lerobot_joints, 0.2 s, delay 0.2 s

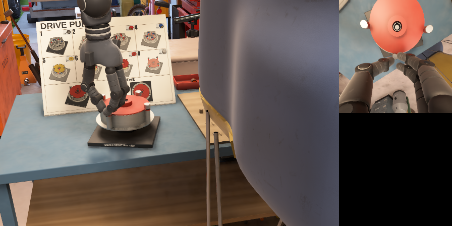R joints 107 -15 -119 101 -55 9 -20, 537 287 119, 1 -1 -100, -71 -70 0, 4, tips 0 -14 176, 15 13 178, -15 13 178. Torso joints 855. Camera -428 410 534, 87 -26 -42, -30 -95 -2
{"j1.pos": 106.7, "j2.pos": -14.6, "j3.pos": -119.3, "j4.pos": 101.5, "j5.pos": -55.2, "j6.pos": 9.3, "j7.pos": -19.8, "grip.pos": 3, "thumb_x.pos": 0.0, "thumb_y.pos": -14.1, "thumb_z.pos": 176.4, "index_x.pos": 15.2, "index_y.pos": 12.9, "index_z.pos": 178.4, "middle_x.pos": -15.2, "middle_y.pos": 12.8, "middle_z.pos": 178.3, "t1.pos": 855.1}

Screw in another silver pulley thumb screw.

{"j1.pos": 111.3, "j2.pos": -16.7, "j3.pos": -124.1, "j4.pos": 102.9, "j5.pos": -47.5, "j6.pos": 11.7, "j7.pos": -58.3, "grip.pos": 3, "thumb_x.pos": 0.0, "thumb_y.pos": -14.7, "thumb_z.pos": 177.1, "index_x.pos": 15.2, "index_y.pos": 12.9, "index_z.pos": 178.7, "middle_x.pos": -15.2, "middle_y.pos": 12.5, "middle_z.pos": 178.5, "t1.pos": 855.1}
